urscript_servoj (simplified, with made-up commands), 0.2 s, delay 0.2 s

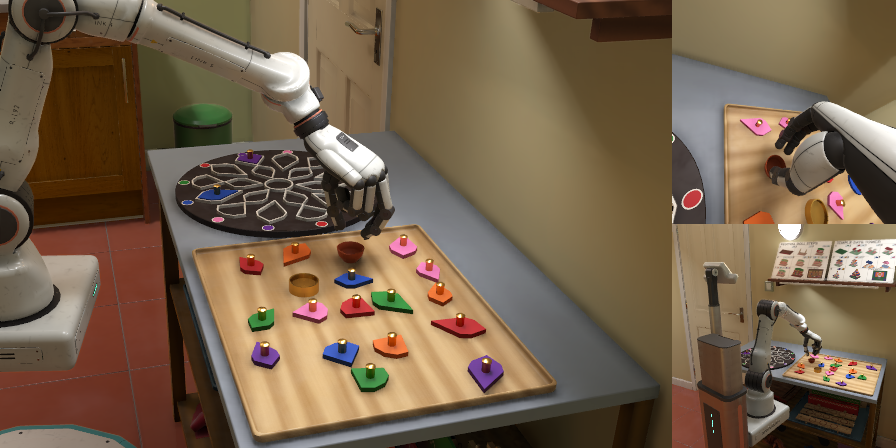R joints -13 12 104 -47 45 50, 675 77 77, -1 2 -100, 90 -43 -1, 34, tips 21 39 177, 34 94 178, 9 94 178, -14 57 94, -30 55 84. Torso joints 359. Base. Camera 508 -1400 789, 8 90 -43, 100 -8 2
servoj([-0.2229, 0.2136, 1.8168, -0.8150, 0.7864, 0.8690])
rq_move(192)
set_thumb([0.021, 0.039, 0.177])
set_index([0.034, 0.094, 0.178])
set_middle([0.009, 0.094, 0.178])
set_ring([-0.014, 0.057, 0.094])
set_little([-0.030, 0.055, 0.084])
set_torso([0.359])
set_base([0.000, 0.000, 0.0000])

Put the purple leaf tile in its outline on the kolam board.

servoj([-0.0399, 0.3143, 1.6866, -0.7834, 0.7775, 0.7842])
set_thumb([0.022, 0.038, 0.177])
set_little([-0.030, 0.055, 0.085])
